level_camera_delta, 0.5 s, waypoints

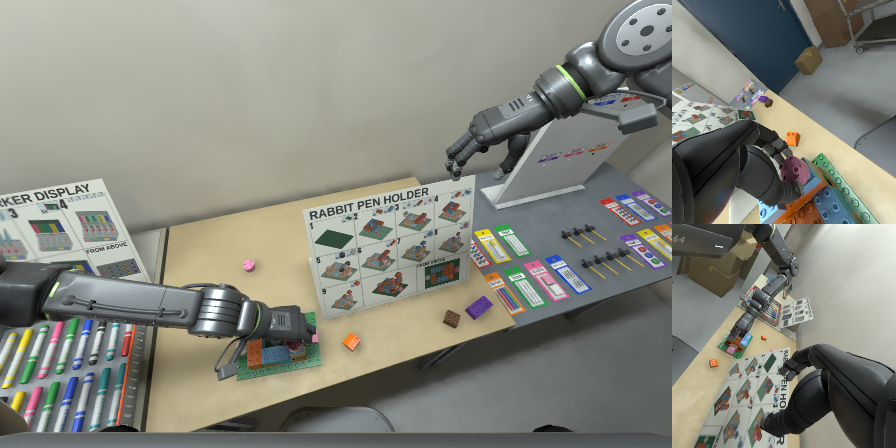R 218 278 320, 0 100 0, -100 0 6, 51, tips 13 8 105, 20 71 105, 6 71 105, -8 34 55, -18 33 50. L -85 591 157, 2 100 2, -99 2 -15, 30, tips 13 -16 105, 20 -59 106, 5 -58 106, -9 -36 47, -18 -35 43. Base. Head 0 52. Camera 700, 0 78 62, 100 0 0

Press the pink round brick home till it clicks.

R500500500500501499501t500500500i501501500m500500500r500500500l501500499 L481478495498499507519t500509500i500488500m500487500r500502507l501502506 B500500500 E501501
